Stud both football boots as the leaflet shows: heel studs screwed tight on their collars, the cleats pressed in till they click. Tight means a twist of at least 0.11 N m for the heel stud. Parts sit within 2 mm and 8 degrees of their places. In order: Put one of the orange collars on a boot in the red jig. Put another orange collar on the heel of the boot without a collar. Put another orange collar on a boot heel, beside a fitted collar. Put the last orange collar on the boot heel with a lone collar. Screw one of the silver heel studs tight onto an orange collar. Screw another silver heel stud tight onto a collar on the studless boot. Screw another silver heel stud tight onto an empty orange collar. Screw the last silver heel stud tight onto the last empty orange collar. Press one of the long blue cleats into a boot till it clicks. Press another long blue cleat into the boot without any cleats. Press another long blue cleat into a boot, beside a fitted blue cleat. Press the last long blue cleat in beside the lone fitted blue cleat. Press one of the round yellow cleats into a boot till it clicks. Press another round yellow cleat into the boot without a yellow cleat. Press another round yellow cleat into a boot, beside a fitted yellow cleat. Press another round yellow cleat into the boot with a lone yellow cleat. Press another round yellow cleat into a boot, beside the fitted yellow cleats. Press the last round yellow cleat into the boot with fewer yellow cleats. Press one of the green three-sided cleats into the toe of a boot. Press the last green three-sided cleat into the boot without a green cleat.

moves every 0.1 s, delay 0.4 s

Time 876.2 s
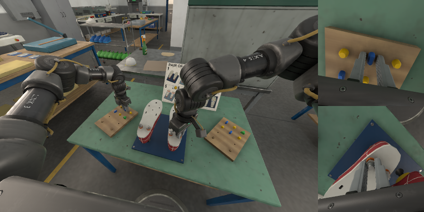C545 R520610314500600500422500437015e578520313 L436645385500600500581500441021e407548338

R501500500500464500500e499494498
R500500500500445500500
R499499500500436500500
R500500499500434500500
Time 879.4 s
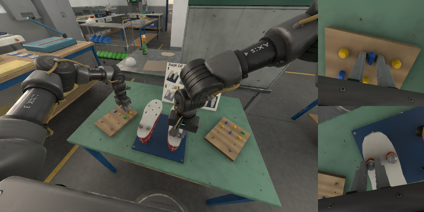C545 R520610314500600500408500539015e572507307 L436645385500600500581500441021e407548338

R500500500500566501500e503505502
R500500500500565500500
R500500500500565500500
R500500500500566500500
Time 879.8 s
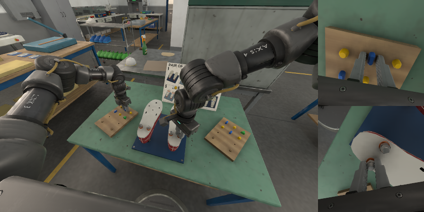C545 R520610314500600500464500593015e574509308 L436645385500600500581500441021e407548338

R500500500500565500500e502505502
R500500499500565500500
R500500499500566500500
R500500499500566500500e502505502
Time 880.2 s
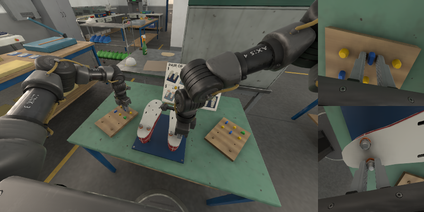C545 R520610314500600500548500588015e575512309 L436645385500600500581500441021e407548338

R500500499500565500500
R499500499500565500500
R499500499500566500500e502506503
R499500499500566500500
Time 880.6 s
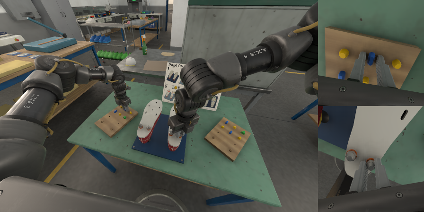C545 R520610314500600500598500520015e575513310 L436645385500600500581500441021e407548338

R499500499500565500500
R499500499500565500500e502504502
R499500499500566500500
R499500499500566500500
